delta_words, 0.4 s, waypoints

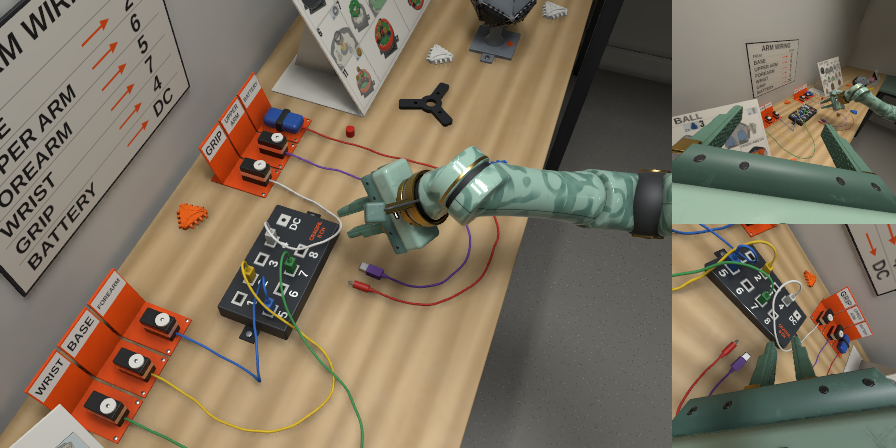R -3 716 513, -65 70 28, -41 -64 65, 22. L -82 422 -36, -32 24 92, 94 18 28, 110. Base. Camera 826, -3 82 58, 100 4 0

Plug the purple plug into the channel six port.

R right 47 down 5 near 23 tipaway 30 ccw 32 tipright 14 close 1 L right 0 tipaway 0 B500500500
